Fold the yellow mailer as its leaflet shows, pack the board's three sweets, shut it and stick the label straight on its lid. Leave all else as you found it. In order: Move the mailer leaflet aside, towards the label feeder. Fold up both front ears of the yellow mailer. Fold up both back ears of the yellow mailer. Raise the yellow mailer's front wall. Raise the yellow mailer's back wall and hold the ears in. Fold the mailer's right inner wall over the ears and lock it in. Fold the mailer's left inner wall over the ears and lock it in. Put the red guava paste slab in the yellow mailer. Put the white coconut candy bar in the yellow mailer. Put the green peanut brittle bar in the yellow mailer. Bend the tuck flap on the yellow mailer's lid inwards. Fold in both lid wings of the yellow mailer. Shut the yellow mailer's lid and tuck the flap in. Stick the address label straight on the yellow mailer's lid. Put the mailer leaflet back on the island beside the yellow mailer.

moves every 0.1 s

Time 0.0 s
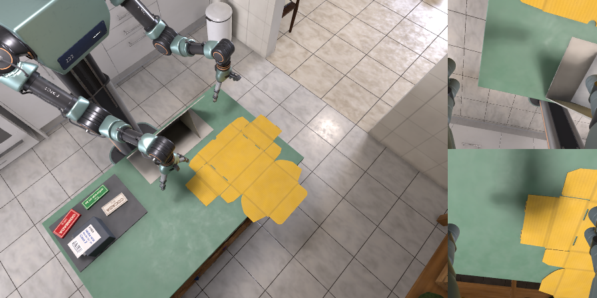C566 R448762342500600500554500584126t500425646i512574647m488574647e379716380 L499759446500600500446500416126t500575645i512426647m488426647e434725485

R499499500t500501500i500499500m500499500 L499499500t500499500i500501500m500501500
R499498500500505499500t500509500i500491500m500491500 L500498501499500499500t500491500i500509500m500509500
R499496500499512499500t500512500i500488500m500488500 L503496502497501499500t500488500i500512500m500512500
R499495499499518499500t500511500i500489500m500489500 L505495503495501498500t500489500i500511500m500511500
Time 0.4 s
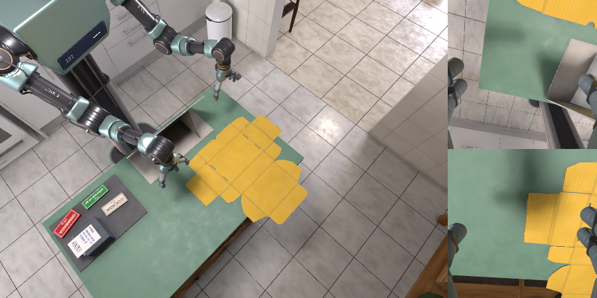C566 R449761342501600499563500578112t500435646i512564647m488564647e379717380 L500758446501600498445498416113t500566646i512436647m488436647e434725487

R499494500500520498500t500508499i500490499m500490499 L507494504495501498500t500491500i500511500m500511500
R499493499500520498500t500507500i500489500m500489500 L506495504495501499500t500493500i500511500m500511500
R499494499500520498500t500506500i500489500m500489500 L506494503495501499500t500494500i500511500m500511500
R499494499500519498500t500506500i500488500m500488500 L506493502495500498500t500494500i500511500m500511500
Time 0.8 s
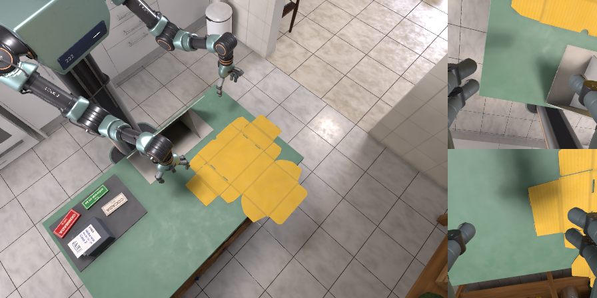C566 R449759342503600499582498557091t500443646i512551647m488551647e378717380 L503756447503600490444493417092t500557646i512448647m488448647e436724491

R499495499500519498500t500507500i500489500m500489500 L505493503495500498500t500494500i500511500m500511500
R498495500500519498500t500508500i500489500m500489500 L505492503494501498500t500493500i500511500m500511500
R498495500500519498500t500508500i500495500m500495500 L505492503494502498500t500492500i500511500m500511500
R499494500500519498500t500508500i500495500m500495500 L505492502495501498500t500491500i500512500m500512500
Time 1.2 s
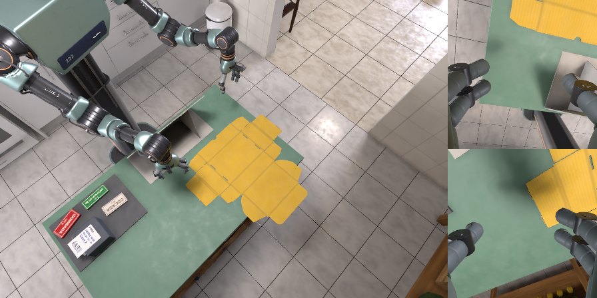C566 R449757341506600498594496532072t500452646i512541647m488541647e378718380 L506753448505598482443489419071t500549646i512461647m488461647e438723496

R499494499500519498500t500509500 L504492502495501499500t500491500i500512500m500512500
R499494499500519498500t500498500i500499500m500499500 L504491502495501499500t500491500i500512500m500512500
R498494499501520498500t500507499i500491499m500491499 L504490503494501498500t500491500i500511500m500511500
R499494499501519498500t500504500i500499500m500499500 L503490503494501498500t500489500i500506500m500506500
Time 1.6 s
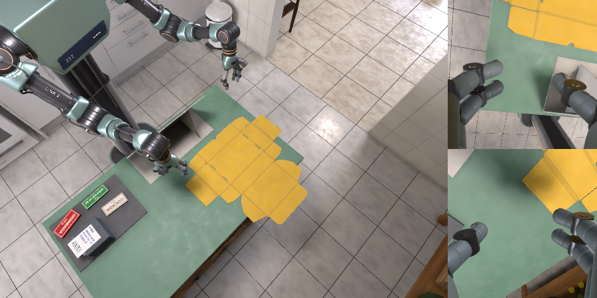C566 R449755341507600497600493505062t500457646i512536646m488536646e378718381 L508750449507597475441484421047t500538646i512474647m488474647e440722501

R498494499501519498500t500504500 L503490503495501498500t500488500i500504500m500504500
R499495500500515498500t500502500 L502491502496501499500t500488500
L500495500t500491498i500508498m500508498
Lt500496500i500501500m500501500
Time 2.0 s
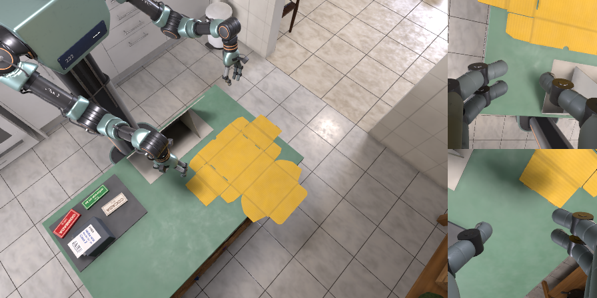C566 R449754341509600496599491489060t500460646i512538647m488538647e377718381 L509748449507595471440481422029t500525645i512479646m488479646e441721505

Lt500498500
R498499499 L499499500
hold
Li500499500m500499500
R497498500 L498498501
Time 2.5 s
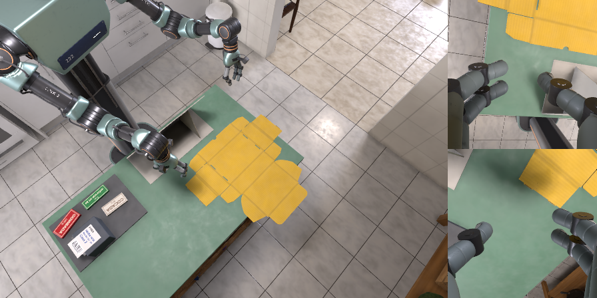C566 R449754341509600496599491489060t500461645i512538647m488538647e377718381 L509748449508595471440481422030t500524646i512477647m488477647e441721505

R496498500
hold
L498499500
hold
hold
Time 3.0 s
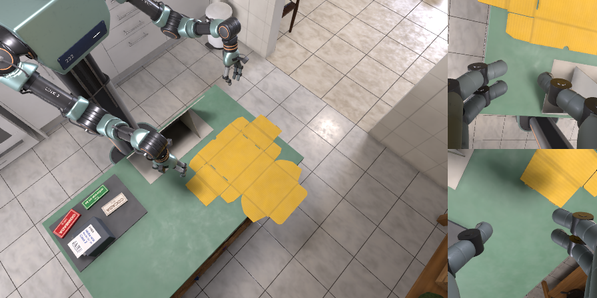C566 R449754341508600496599491489060t500461645i512538647m488538647e377718381 L509748450508595471440481422030t500524646i512477647m488477647e441721505

R499497499504504497500 L499495498498500499500
R500495498508509493500 L499491496496501499500
R500493498511512490500 L499488494495502499500
R499493499511512490500 L499487493495502499500
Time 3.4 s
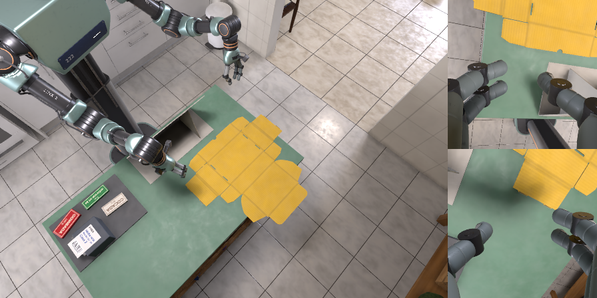C566 R449752340518598505596484475060t500461645i512538647m488538647e374719377 L510745448508594466439477424030t500524646i512477647m488477647e441720506

R498491499512511491500 L499486494495502499500
R498489500512511491500 L499487495495501500500
R498486500513511491500 L499487495495502500500
R497485501514511492500 L499487494495502500500
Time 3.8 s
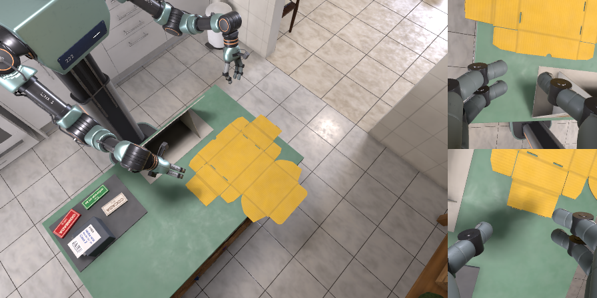C566 R450747340532593518588478457060t500461645i512538647m488538647e369721371 L510740445507591459437472428030t500524646i512477647m488477647e443719507

R496483502514510493500 L498486494495502499500
R495482503515509493500 L498485494494502499500
R494479504516509493500 L498485495494502499500
R493478504516509494500 L498485495494502500500
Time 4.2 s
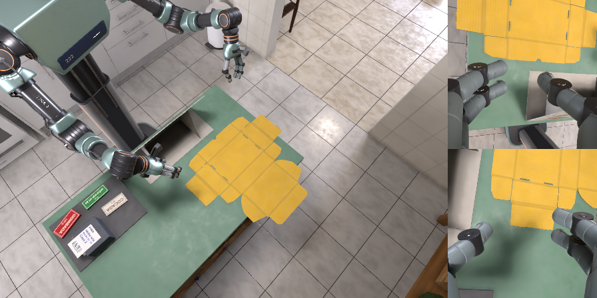C566 R448740342544584532579481441060t500461645i512538647m488538647e363722365 L510734443507587452435468432030t500524646i512477647m488477647e444717509

R492476505516508495500 L498484494494502500500
R490474507517507496500 L498484495494502499500
R487472508518506496500 L497484495494502499500
R485471509518505497500 L496484495494502500500
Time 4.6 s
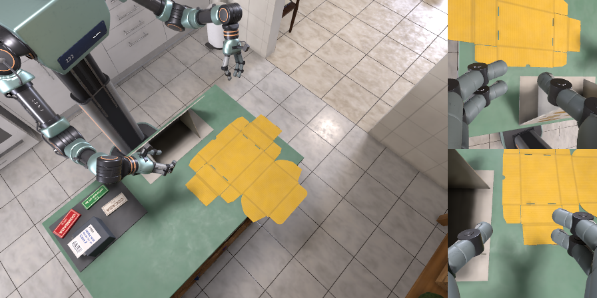C566 R444729345552573546572492431060t500461645i512538647m488538647e355722359 L509728440506583444433462436030t500524646i512477647m488477647e445716511

R484470510518503498500 L496483495494502500500
R482468511519503499500 L496482495494503500500
R480468513519502500500 L496483495494503500500
R478468514519501502500 L496482495494503500500
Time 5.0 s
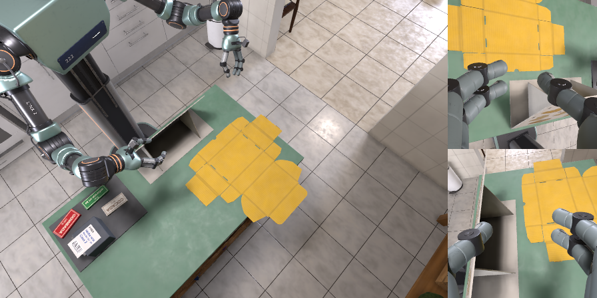C566 R437716350554558561569511428060t500461645i512538647m488538647e348721352 L508721438504578438430457442030t500524646i512477647m488477647e447714512

R477467514519499503500 L495482496494502499500
R475467515519498503500 L495482497495502499500
R473468515518498504500 L495484497495502500500
R471467516518497506500 L495482496494503500500
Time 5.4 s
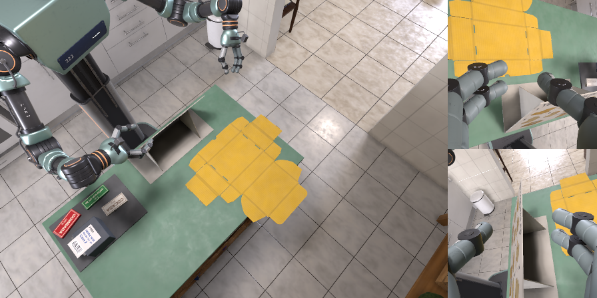C566 R427703356550544575569533435060t500461645i512538647m488538647e340719347 L506714436502573432428453448030t500524646i512477647m488477647e448712514

R470467516517495507500 L494483497494503500500
R470469515516495507500 L494484497495503500500
R479479511511496505500 L496489499
R490491505 L498494500498501500500
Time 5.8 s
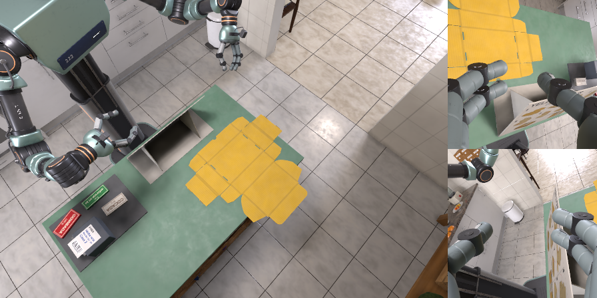C566 R417692362542533584568549446060t500461645i512538647m488538647e333716342 L505709434500569428427451453030t500524646i512477647m488477647e449711515

R498498502502499500500 L499498501499500500500
hold
hold
R498499500 B501506497
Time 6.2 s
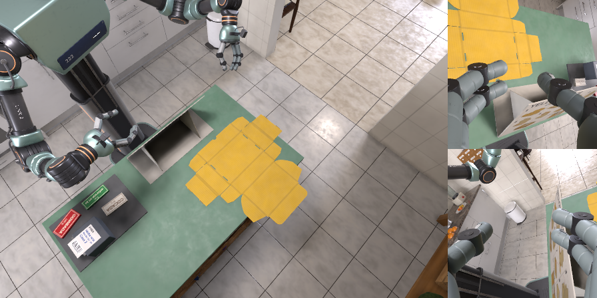C566 R418692362542532585569550447060t500461645i512538647m488538647e333716342 L505709435500569427427450453030t500524646i512477647m488477647e449710516

B503519491
B506535483
B509548477
B511556473
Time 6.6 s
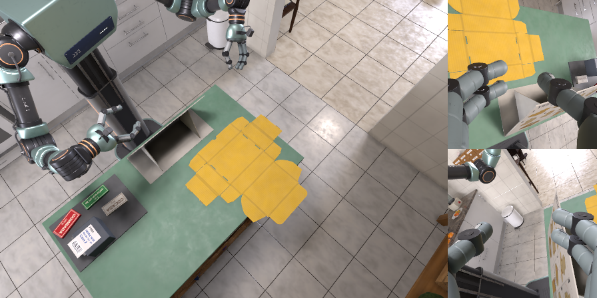C566 R422692368546532583566550444060t500461645i512538647m488538647e337716352 L513708436496569428424451457030t500524646i512477647m488477647e460710520

B511559472
B510556474
B508545479
B506531484
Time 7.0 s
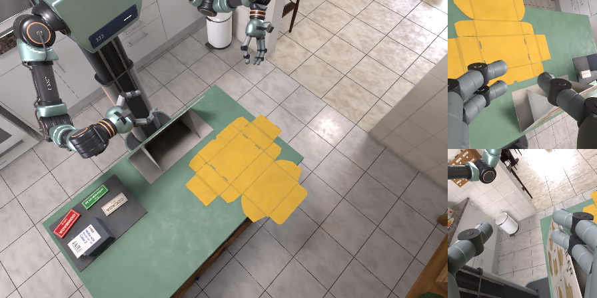C566 R433692381552533579562550439060t500461645i512538647m488538647e345716369 L529709443491568427422450463030t500524646i512477647m488477647e480710528

B503515491
hold
hold
R497499500500500500500
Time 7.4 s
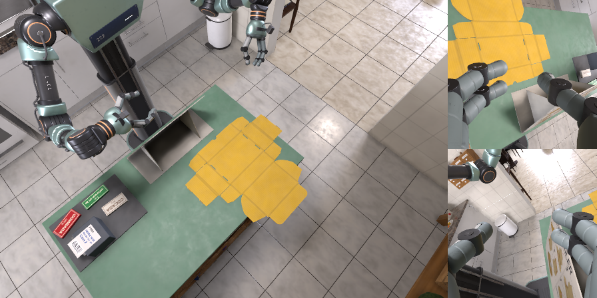C566 R431692379553532579561550439060t500461645i512538647m488538647e345716371 L527708440490569428421450463030t500524646i512477647m488477647e484711529

hold
hold
hold
hold
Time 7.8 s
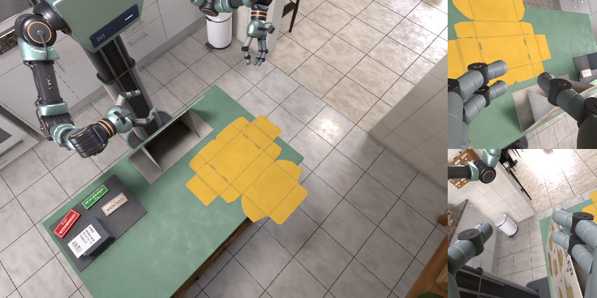C566 R433692381552533579561550439060t500461645i512538647m488538647e346716372 L529709441490568428422450463030t500524646i512477647m488477647e484710529

hold
hold
hold
R499500501 L499500501
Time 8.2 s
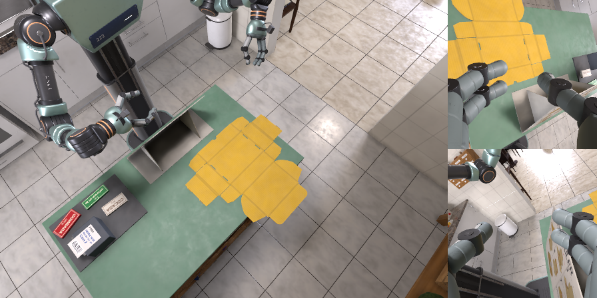C566 R432692380552532579561550439060t500461645i512538647m488538647e346716372 L528709441490569428421450463030t500524646i512477647m488477647e484710529

R500504502e503505500 L500504502e500505497
R500511502e503512500 L500511501e500512497
R499518501e502519500 L499518501e500519497
R498523500e502523501 L498523500e499523498
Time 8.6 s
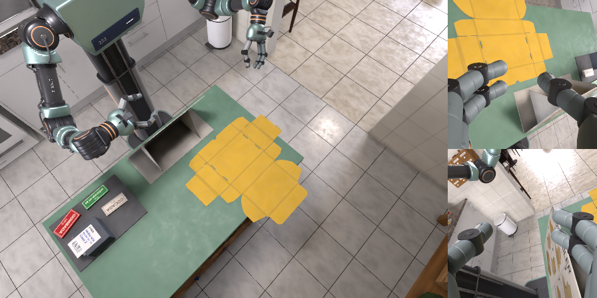C566 R433698380552533579561550439060t500461645i512538647m488538647e346720372 L528714441490569428421450463030t500524646i512477647m488477647e484715529

R498526500e501524502 L498526500e499524499
R498526500e501524502 L499526501e499524499
R499522501e502523501 L499522501e500522498
R499521501e503522500 L499521502e500522498
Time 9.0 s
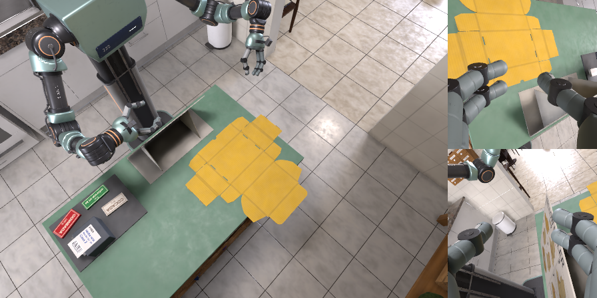C566 R432708380552532579561550439060t500461645i512538647m488538647e346730372 L528725441490569428421450463030t500524646i512477647m488477647e483724529

R499518501e503521500 L499518501e501521497
R499519501e503521500 L499519501e501521497
R499520501e503521500 L499519500e500521497
R499520501e502521500 L499520501e500521498
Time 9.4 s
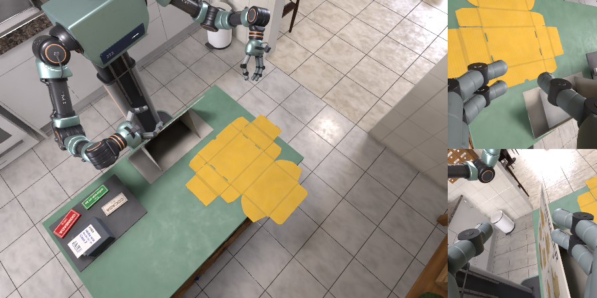C566 R433717380552532579561550439060t500461645i512538647m488538647e346739372 L528733441490569428421450463030t500524646i512477647m488477647e483733529

R498520501e502521500 L499520501e500521498
R498521501e502522500 L499521501e500522498
R499520501e502522500 L498520501e500522497
R499519500e503521500 L499519501e501521497
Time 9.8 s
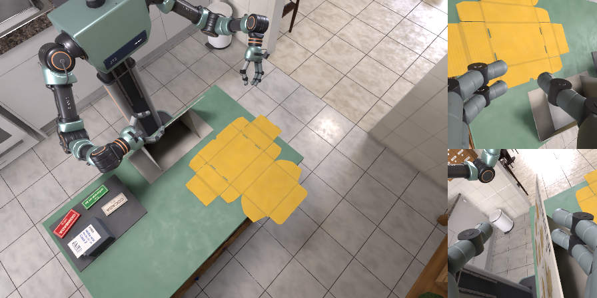C566 R432725380552532579561550439060t500461645i512538647m488538647e346747372 L528742441490569428421450463030t500524646i512477647m488477647e483742529

R499516500e504521498 L499517501e502521497
R499510501e504516498 L499510500e502516496
R499504501
L499499501
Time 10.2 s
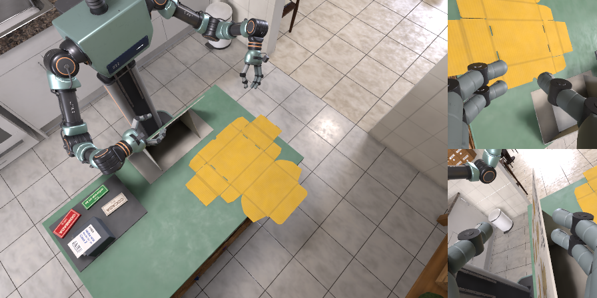C566 R433729380552532579561550439060t500461645i512538647m488538647e346754371 L528746441490569428421450463030t500524646i512477647m488477647e484748529

hold
hold
hold
R499510501t500505500i500495500m500495500
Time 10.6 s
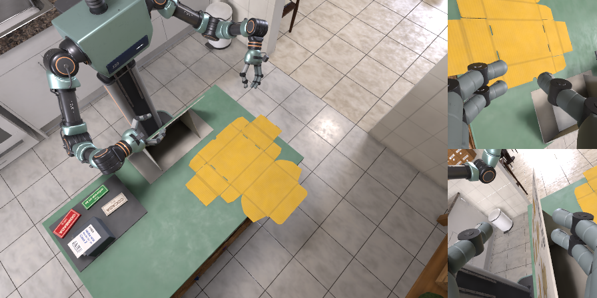C566 R432729380552533579561550439060t500461645i512538647m488538647e346753372 L528746441490569428421450463030t500524646i512477647m488477647e484748529

R500520501t500512500i500488500m500488500
R500524501500499500500t500502500i500499500m500499500
R500524502t500510498i500492498m500492498
R500524501t500503500i500496500m500496500
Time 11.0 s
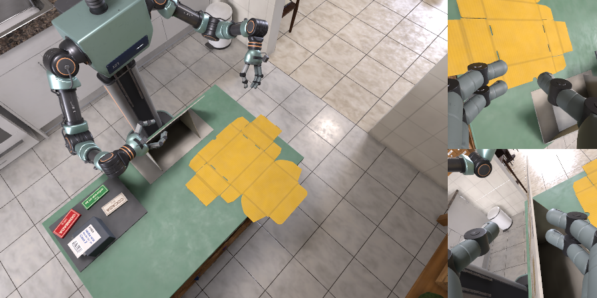C566 R433740381552532579562550439044t500469645i512530646m488530646e345757375 L528746441490569428421450463030t500524646i512477647m488477647e484748529

R500524502t500509498i500492498m500492498
R503518506t500520494i500484496m500484496
R506514511t500503500i500498500m500498500
R508510514t500511498i500491499m500491499
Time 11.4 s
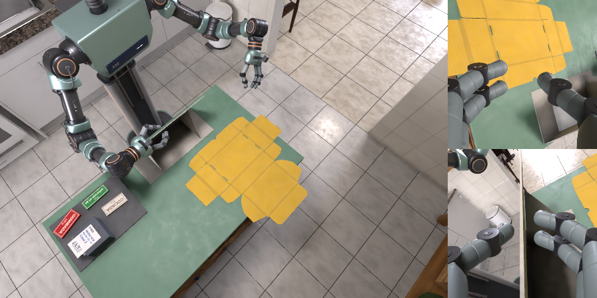C566 R435747383552532579562550439022t500481643i512520645m488520645e346760380 L528746441490569428421450463030t500524646i512477647m488477647e484748529

R507510514t500490504i500507503m500507503
R507510513500499500500
R506509512
R504506508
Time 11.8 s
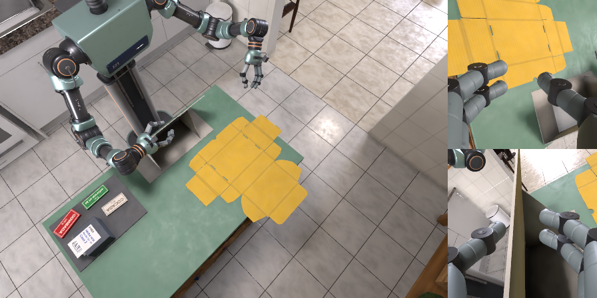C566 R438751388551533580562550440034t500474646i512525647m488525647e350764385 L529746441490569428421450463030t500524646i512477647m488477647e484748529

Ri500501500m500501500
hold
R499500501
hold
Rt500505500i500495500m500495500
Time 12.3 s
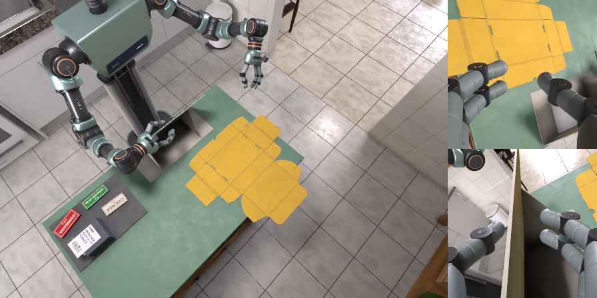C566 R438751389551533580563550440035t500473646i512526647m488526647e351764386 L528746441490569428421450463030t500524646i512477647m488477647e484748529

Rt500506500
Ri500495500m500495500
Rt500506500i500494500m500494500
Rt500506500i500494500m500494500
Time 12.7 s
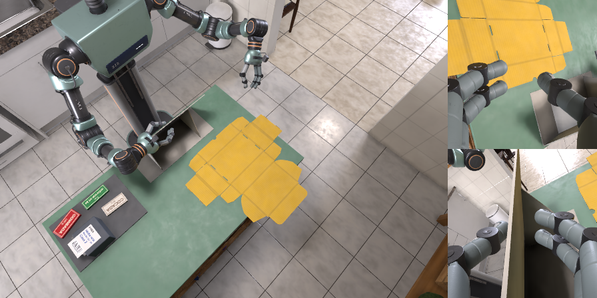C566 R438751389550533580563550440022t500481646i512519647m488519647e351764386 L528746441490569428421450463030t500524646i512477647m488477647e484748529

Rt500506500i500494500m500494500
Rt500501500i500494500m500494500
Ri500494500m500494500
Ri500494500m500494500
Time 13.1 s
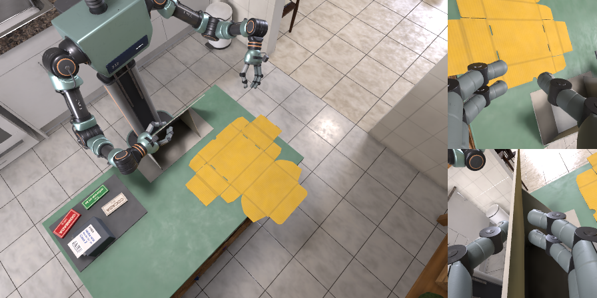C566 R438751389550533580563550440014t500482646i512513647m488513647e351764386 L528746441490569428421450463030t500524646i512477647m488477647e484748529

Ri500494500m500494500
Ri500494500m500494500
Ri500494500m500494500
Rt500506498i500497498m500497498
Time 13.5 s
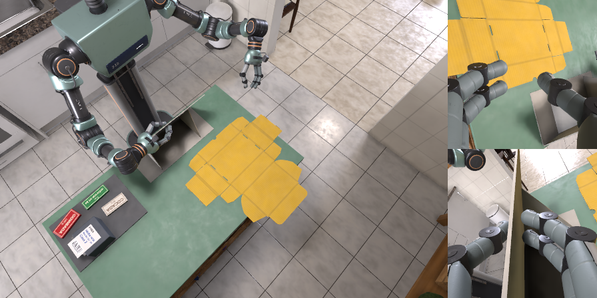C566 R438751389550533580563550440007t500482646i512506647m488506647e351764386 L528746441490569428421450463030t500524646i512477647m488477647e484748529

Rt500516494i500491495m500491495
Rt500526486i500484490m500484490
Rt500532481i500480488m500480488
Ri500484490m500484490
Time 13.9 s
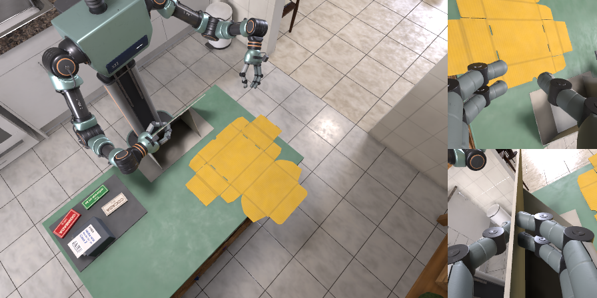C566 R439751389550532581564550441000t500486645i512501643m488500643e352765386 L528746441490569428421450463030t500524646i512477647m488477647e484748529

Rt500531482i500483490m500483490 L500500500
hold
hold
hold
